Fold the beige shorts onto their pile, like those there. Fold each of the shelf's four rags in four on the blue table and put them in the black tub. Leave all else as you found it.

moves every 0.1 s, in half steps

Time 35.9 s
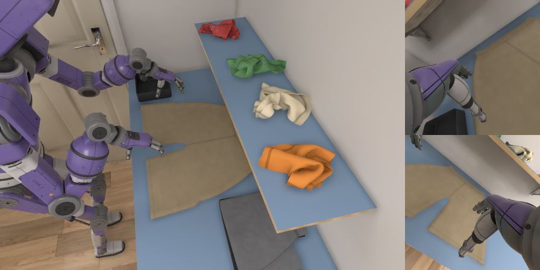C550 R444691391500600500596500528096t515488623i521606624m504606625r487607622e382697349 L458701486500600500404500471096t515512623i521394624m504394625r487393622e367685484

Lm500501500r500501500
R502502500500498500500t500506501i500494501m500494500r500494500 L495502495500504500500t500494501i500506501m500506500r500506500
R506508499500496500500t500511501i500489501m500488500r500488500e506496481 L484504489500510500500t500489501i500511501m500512500r500512500
R513514498500492500500t500511501i500488501m500488500r500488500e509492463 L473506483500516500500t500488501i500512501m500512500r500512500
R517516497500488500500t500512500i500488500m500488500r500488500e509492463 L466506475500522500500t500487500i500512500m500512500r500512500
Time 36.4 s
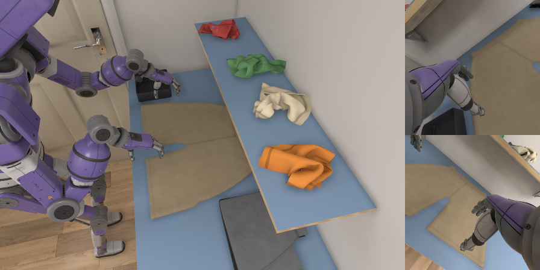C550 R446693391500600500594500533079t515499624i521593626m504594625r488594622e384696345 L454702483500600500402500480079t515500624i521407626m504406625r488406622e364686485

R521520496500486500500t500509500i500493500m500493500r500494500 L459508470500528500500t500494500i500503500m500502500r500506500
R523522496500484500500t500512500i500495500m500497500r500495500 L453510469500530500500t500488500i500506500m500504500r500506500
R523524496502484500500t500502500i500499500m500498500r500498500 L451510467500530500500t500497500i500502500m500503500r500502500
R523524496500484500500t500504500i500498500r500495500 L451510467500532502500t500497500i500504500m500505500r500504500
R523522496500484498500t501518498i500489499m500493499 L453510467498532502500i500503500m500505500
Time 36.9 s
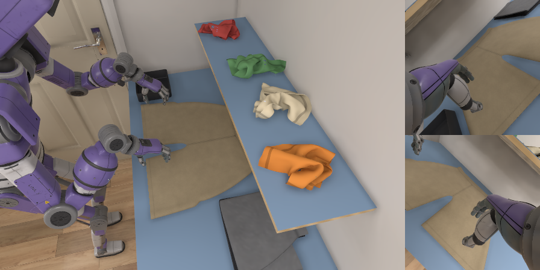C550 R452700390500600500588500547062t515510624i521586626m504588625r488586622e385694339 L440704474500600501400500510063t515491624i521414626m504413625r488413622e352688489

R523522496500484498500t500501500i500498500m500498500r500498500 L453510467498532500500t500486499i500507500
R521524496500484500500t500504500i500496500m500496500r500499500 L451510467500530500500t500499500i500502500
R523524496500484500500t499490500i500504500m500500501 L449512466500530502500t500502500
R523524494500484500500t500494500 L451512467498532502500i500498500
R523524496500484500500 L453510467498532502500
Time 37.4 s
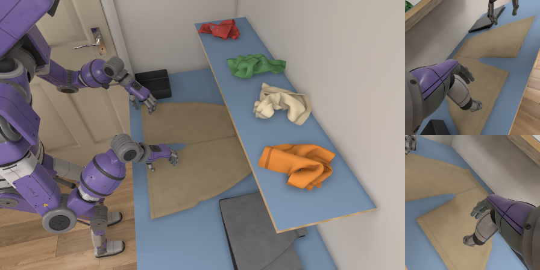C550 R458706389500600500580501560059t515510624i521584625m504585626r488585622e387692335 L427707464500600500408500538059t515490624i521416626m504416625r488415622e340687492

R523522496502484498500 L452510465500532500500
R523522496502484498500 L451512467500530500500t500501500
R523524496500484500500 L451510467500532500500
R525524499500484500500 L451510467500532502500
R523522496500486500500 L453510467500530502500e475494505
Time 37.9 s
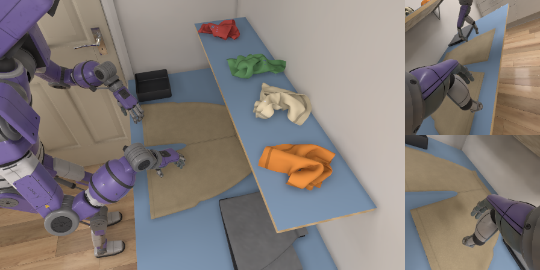C550 R465713388500600500570500571060t515509624i521584625m504585626r488585622e391690333 L414710455500600501423500564060t515491624i521416626m504416625r488415622e331684496

R521520496500486500500 L457510470498528500500
R517518497500488500500 L464508475500524500500
R513514498500490498500 L473506481500518502500
R508508500 L484504489500510502500
L493502495
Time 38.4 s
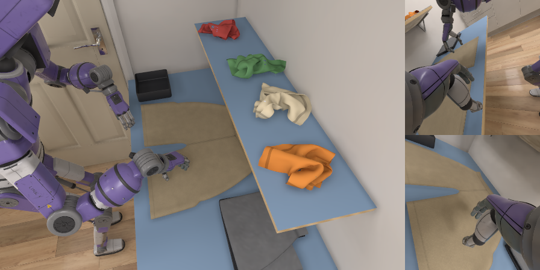C550 R468716388500600500564500577060t515509624i521584625m504585626r488585622e394689332 L406712450500600500435500576060t515491624i521416626m504416625r488415622e327683497

hold
hold
hold
B503500505
B511499516
B522499532
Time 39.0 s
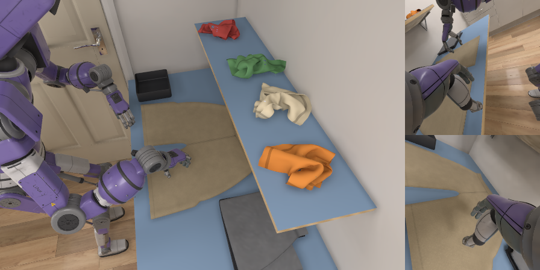C550 R471716392501600500561499579060t515509624i521584625m504585626r488585622e397689333 L407711452500600500432500574060t515491624i521416626m504416625r488415622e327683497

B533499546
B542500558
R504502501 B547500566
B548500568
B548500569
